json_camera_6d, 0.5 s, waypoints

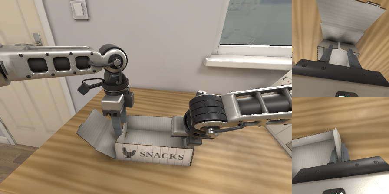R 132 129 457, 6 47 88, 99 5 -9, 9. L -79 88 436, 1 87 49, 12 -49 86, 48. Base. Camera 1143, 0 -88 -48
{"right": {"position": [0.132, 0.129, 0.457], "rotation": [0.084, -0.882, 0.464, 0.995, 0.047, -0.090], "gripper": 0.009}, "left": {"position": [-0.079, 0.088, 0.436], "rotation": [-0.993, -0.051, 0.110, 0.121, -0.489, 0.864], "gripper": 0.048}, "base": [0.000, 0.000, 0.000]}

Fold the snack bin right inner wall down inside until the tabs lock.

{"right": {"position": [0.135, 0.152, 0.470], "rotation": [0.088, -0.878, 0.470, 0.994, 0.049, -0.093], "gripper": 0.006}, "left": {"position": [-0.080, 0.095, 0.440], "rotation": [-0.993, -0.056, 0.106, 0.119, -0.479, 0.870], "gripper": 0.049}, "base": [0.000, 0.000, 0.000]}
